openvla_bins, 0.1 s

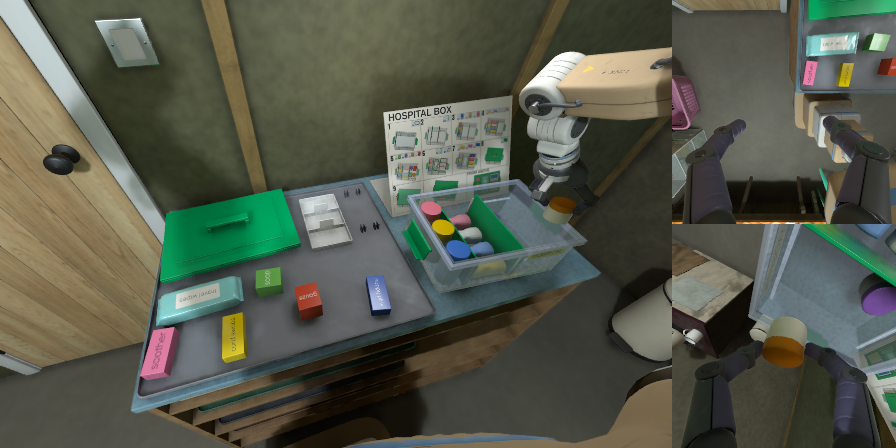R 507 -41 626, 53 57 63, -52 -37 77, 45, tips 0 -30 146, 0 31 146. L -440 47 254, 0 69 72, 95 -22 22, 91, tips 0 54 146, 0 -53 147. Base. Head -18 46. Camera 601, 0 -69 -72

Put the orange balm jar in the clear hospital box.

127 129 129 129 128 128 60 128 128 128 128 128 128 128 128 128 128 128 128 185 128 128 128 128 128 128 128 128 128 128 128
